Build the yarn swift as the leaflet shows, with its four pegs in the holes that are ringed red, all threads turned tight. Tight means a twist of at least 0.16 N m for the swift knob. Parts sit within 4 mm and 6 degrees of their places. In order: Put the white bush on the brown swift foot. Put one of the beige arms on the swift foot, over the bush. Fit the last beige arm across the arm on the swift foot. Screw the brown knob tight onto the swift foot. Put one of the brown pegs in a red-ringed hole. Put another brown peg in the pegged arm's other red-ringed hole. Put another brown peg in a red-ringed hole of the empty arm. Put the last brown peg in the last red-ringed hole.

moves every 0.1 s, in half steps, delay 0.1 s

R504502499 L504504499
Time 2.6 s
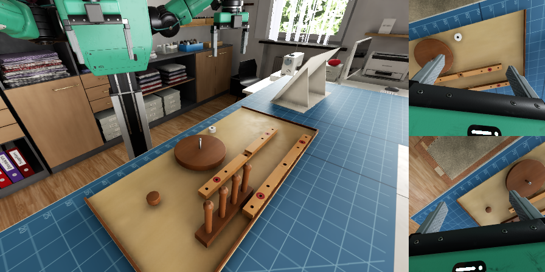C533 R435528383501600500591499541110e349486361 L522533437501600500591500541110e545465526

B503496500
B509486500
B518474500
B525463500
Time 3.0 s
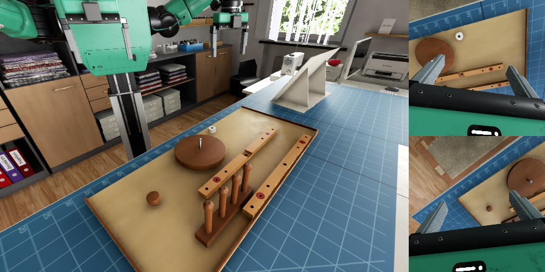C533 R434527381501600499591500541110e347486359 L521533434500600499591500541110e544465523

B530456499
R498506491 B531454499
B529457499
B524464500
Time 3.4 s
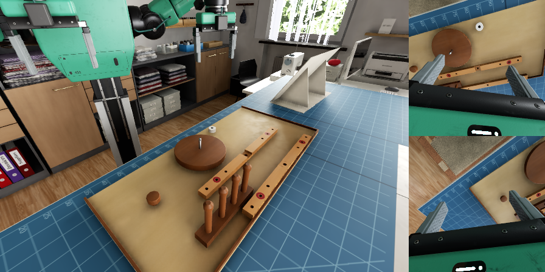C533 R419528358501600500591499541110e335487340 L507533412501600500591499541110e532464503

B516476500
B507490500
hold
hold
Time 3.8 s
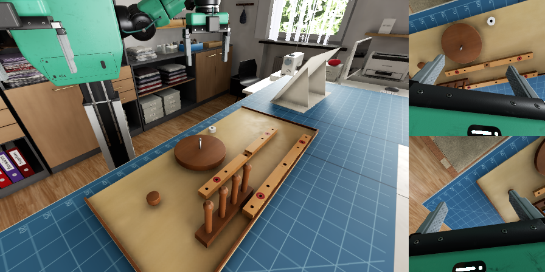C533 R415528350501600500591499541110e329486329 L502533404501600500591499541110e526466494

hold
hold
hold
hold
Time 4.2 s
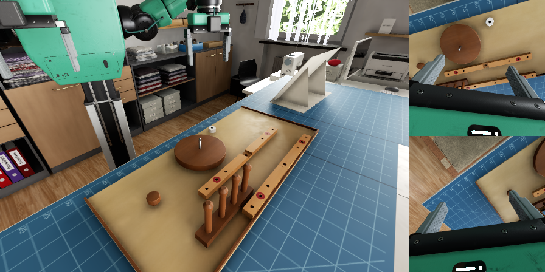C533 R415528351501600500591499541110e329486329 L502533405501600499591500541110e526465493

hold
hold
hold
hold
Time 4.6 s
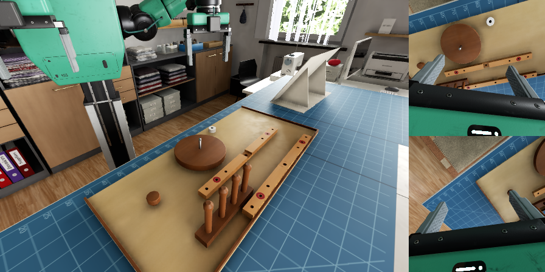C533 R415528351501600500591499541110e329486329 L502533405501600499591500541110e526465493

L503504497
L506504500500498500500
L511504505500496500500
L516504509500496500500e492488512
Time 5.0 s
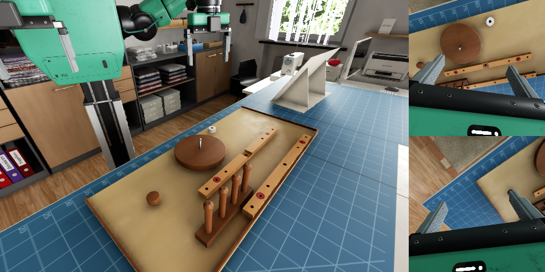C533 R415528350501600500591499541110e328486329 L503533405501600499591499542110e526466493

L520506512501494498500e489486516
L521504514499490498500e490492520
L522506517499488498500e491494526
L528506520501488498500e490492528
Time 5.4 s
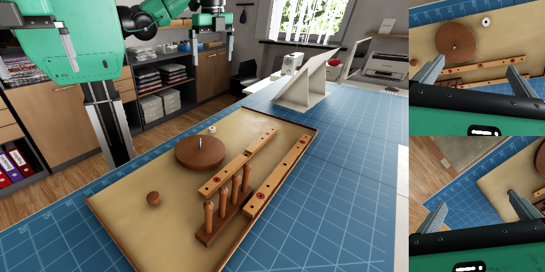C533 R415528351501600500591499541110e329486329 L506534408502600499588499547110e525466497

L529508524501488498500e490496530
L530510527498486499500e490502537
L532512527498484499500e489504539
L531514529500482500500e489504539
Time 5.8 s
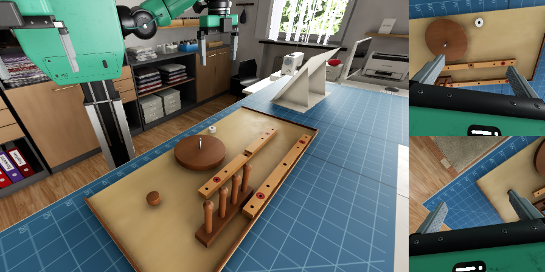C533 R415528351501600500591499541110e329486329 L513535415503600498582498558110e524469506

L529516531500482500500e489508539
L529518531498482499500e490514543
L526522532498482499500e489514540
L523526531499482502500e491518539
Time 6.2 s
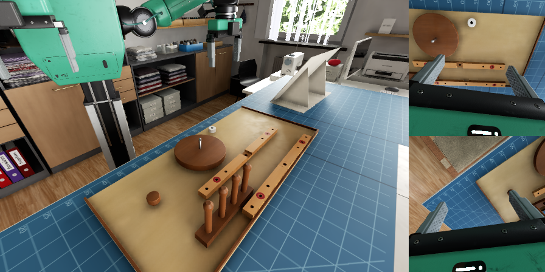C533 R415528350501600500591499541110e329486329 L518538421503600497574499567110e524473512

L519530528499482504500e492524537
L516532525499482504500e492526535
L512534524499484504500e493528533
L509534521499486504500e495534532
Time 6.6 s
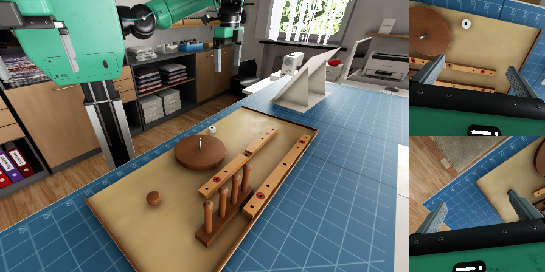C533 R415528351501600500591499541110e328487329 L521544428501600496564502577110e523481520

L504538516501486504500e499536527
L501540511501486504500e501538519
L498540506500488506500e500534515
L493538502498492506500e500536515
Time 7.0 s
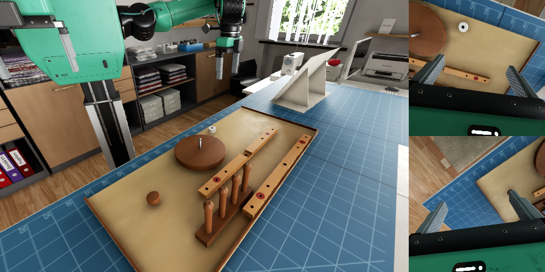C533 R415528351501600500591499541110e328486329 L521552431498600496556504583110e524490524

L490538499499492504500e502538509
L489536495501492504500e505538504
L488536492e506534500
L487532488501496502500e507530496
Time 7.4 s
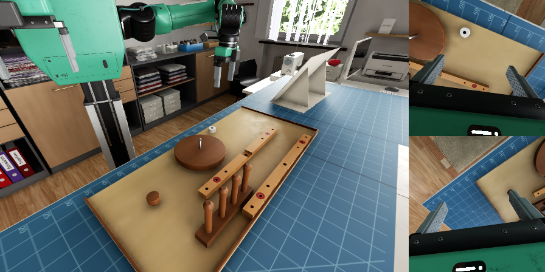C533 R415528351501600500591499541110e328486329 L518559431495600495551506586110e525499525

L485530488e508528494
L485528486501498502500e508524492
L483526485e510522486
L485524486502500501500e511520482
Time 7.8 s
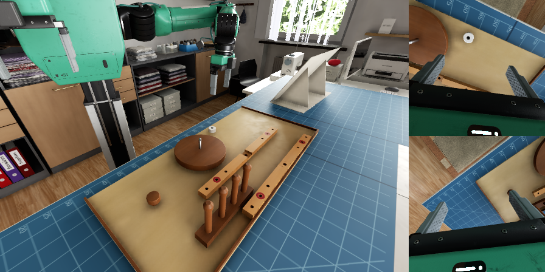C533 R415528351501600500591499541110e328486329 L514565428494600496549506587110e527506522

L488520484502500499500e510514480
L490518485e511510482
L489516487501500498500e507508483
L491514487501500496500e507506483
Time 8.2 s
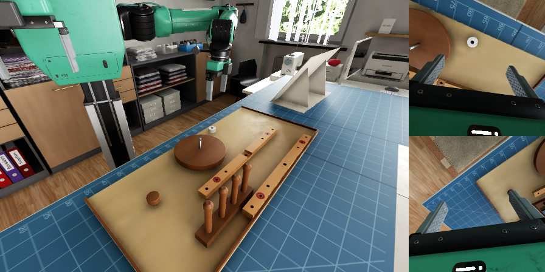C533 R415528350501600500591499541110e328486329 L510569425495600498549505587110e530510517

L493512488e507506481
L492512490502502499500
L494510490503502497500
L496508491501500496500
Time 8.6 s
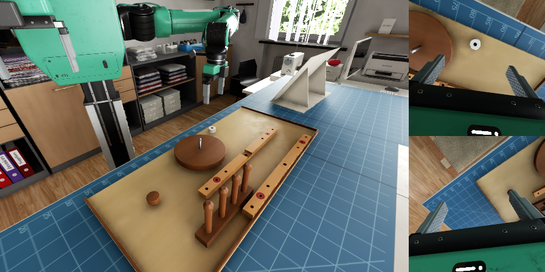C533 R415528351501600500591499541110e328486329 L508571423497600499549502587110e531512514

L500506494501500498500
L500506494501500498500e504498493
L502506494501500498500e504496493
L501506496e504498495
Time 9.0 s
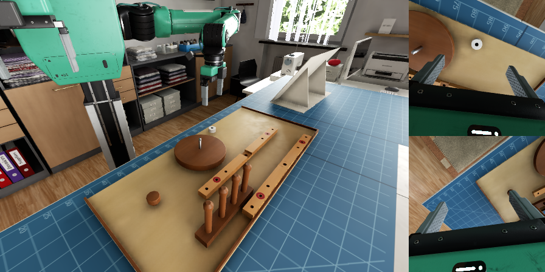C533 R415528351501600500591499541110e329486329 L507571422500600500550500587110e532512511

Le504498495
hold
L502504499500500500500
L502504499
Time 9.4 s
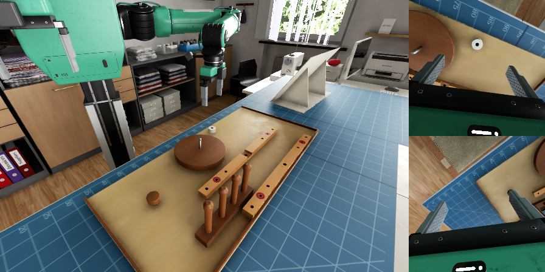C533 R415528350501600500591499541110e328486329 L507571421500600500550500587110e532512511

hold
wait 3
L505506497
L507508496
hold
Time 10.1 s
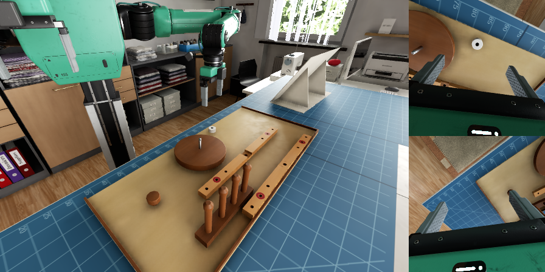C533 R415528351501600500591499541110e328486329 L507572421500600500550500587110e532512510

hold
hold
L502514499500500500460
L502530499500500500460
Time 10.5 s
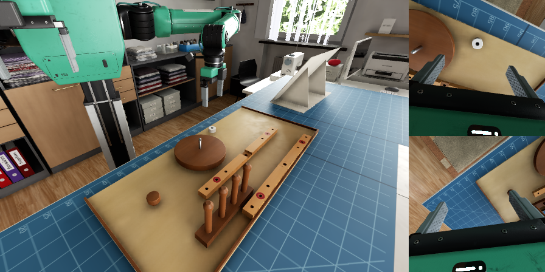C533 R415528350501600500591499541110e328486329 L508572421500600500550500587110e532512510

L502554499500500500460
L502576499500500500474
L502586499
L502582499
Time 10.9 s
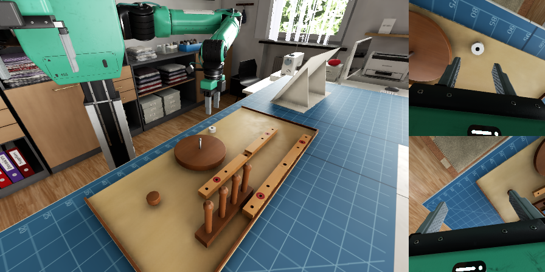C533 R415528350501600500591499541110e328486329 L507585421500600500549500587056e533514509

L504562499
L502538501
L502518501
hold
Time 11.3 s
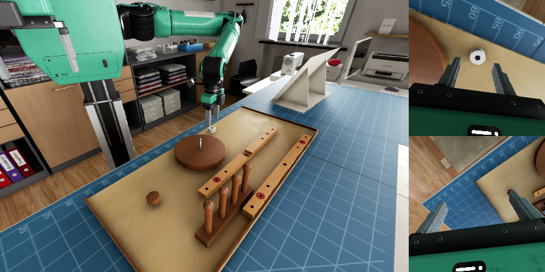C533 R415528350501600500591499541110e328486329 L507596421500600500550500587056e534517506

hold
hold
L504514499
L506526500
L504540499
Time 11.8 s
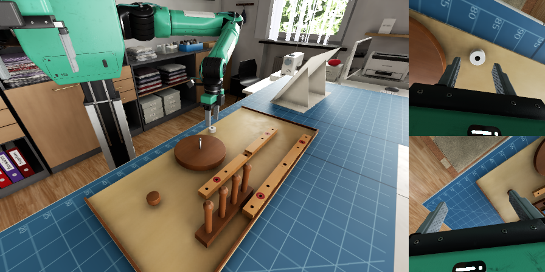C533 R415528350501600500591499541110e328486329 L507597421500600500550500587056e534517506

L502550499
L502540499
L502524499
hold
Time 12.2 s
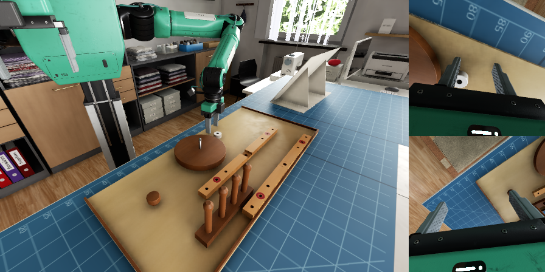C533 R415528350501600500591499541110e328486329 L508606421500600500550500587056e534519504

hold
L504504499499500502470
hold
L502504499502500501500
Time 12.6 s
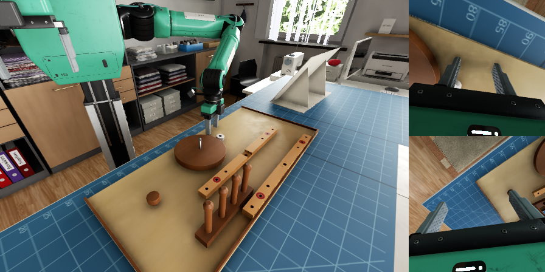C533 R415528351501600500591499541110e328486329 L508606421500600500550500587055e534519504

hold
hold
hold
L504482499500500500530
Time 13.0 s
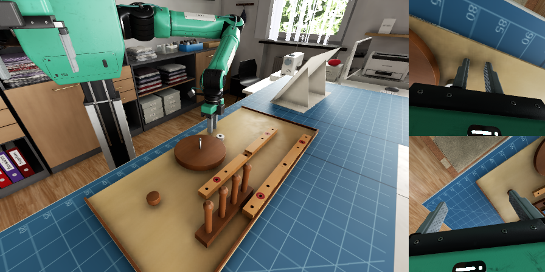C533 R415528350501600500591499541110e328486329 L508606421500600500550500587026e534520503

L505464497500496500500
L508466488500480500500
L512480478500462500500
L517494469500446500500
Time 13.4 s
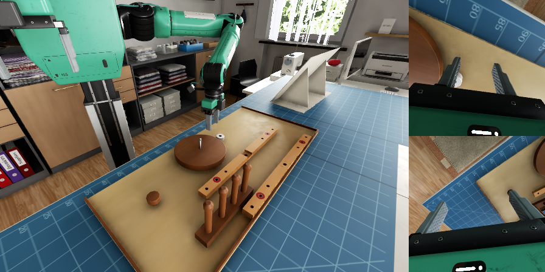C533 R415528351501600500591499541110e328486329 L508599420500600500540500592056e534518504

L521500462500432500500
L521504460500428500500
L521504462500428500500e506504471
L520504464500430500500e506502472
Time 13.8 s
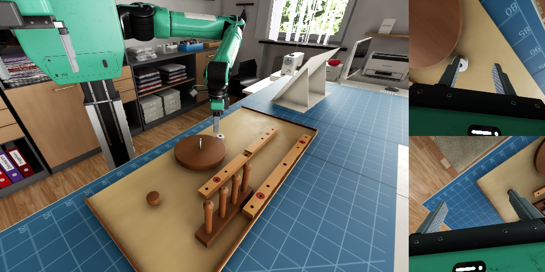C533 R415528350501600500591499541110e329486329 L512598412500600500491500600056e535521498

L518504465500438500500e504504476
L513504477500456500500
L508504486500474500500
hold
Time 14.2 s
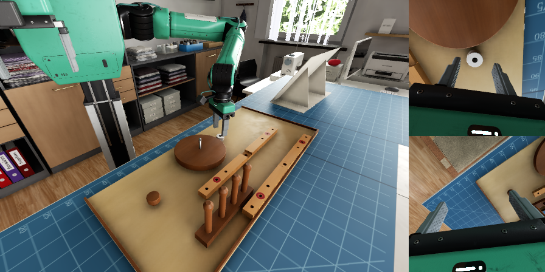C533 R415528350501600500591499541110e328486329 L515598406500600500454500589056e536522494

L505504497500498500500
hold
L502504499
hold
hold
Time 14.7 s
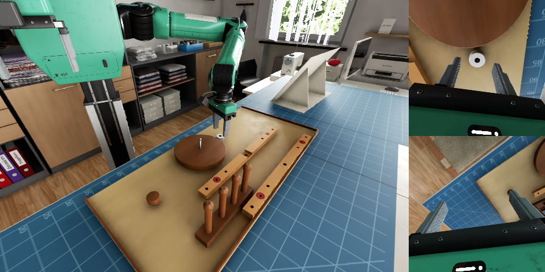C533 R415528351501600500591499541110e328486329 L515598406500600500450500586056e536522493

L502514499
L502524499
L502536499
L504542499
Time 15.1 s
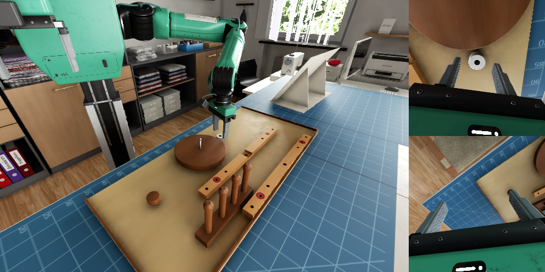C533 R415528351501600500591499541110e328486329 L515601406500600500450500586056e536523493

L504532499
L502514499
hold
hold
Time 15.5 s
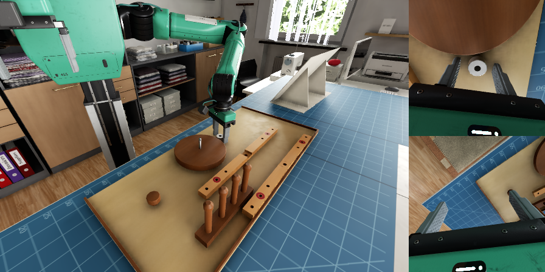C533 R415528350501600500591499541110e328486329 L515606406500600500450500586056e536525491

L502504499500500500470
hold
hold
hold
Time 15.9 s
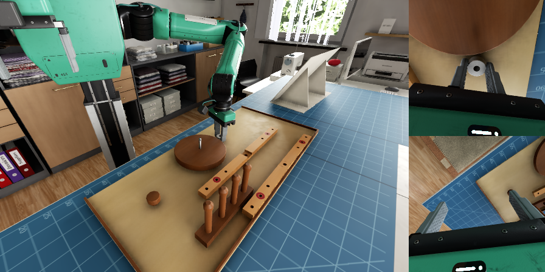C533 R415528350501600500591499541110e328486329 L515606406500600500450500586031e536525491

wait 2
L504494499
L502480499
L498454493
L490432483
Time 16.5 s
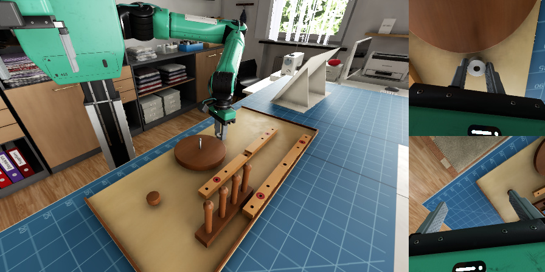C533 R415528350501600500591499541110e328486329 L515603406500600500450500587031e536524492

L475428464
L460440448
L452464439
L449486436e503508422
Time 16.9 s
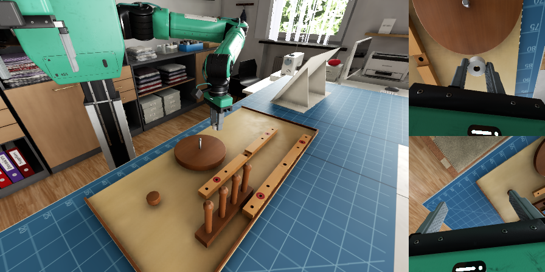C533 R415528351501600500591499541110e328486329 L509588399500600500450500587031e537523487

L451500437
L456502442
L467504460
L483504479
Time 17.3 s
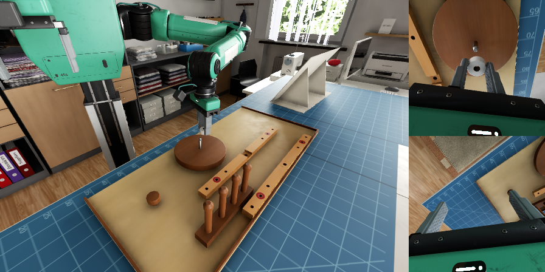C533 R415528350501600500591499541110e329486329 L498586386500600500450500586031e537526470

L496504491
hold
hold
hold
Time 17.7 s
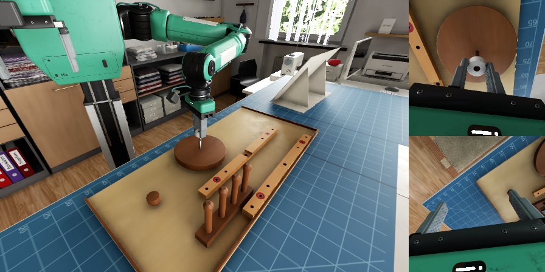C533 R415528351501600500591499541110e329486329 L495586383500600500450500586031e536527467

L502510499
L502518499
L502526499
L502534499
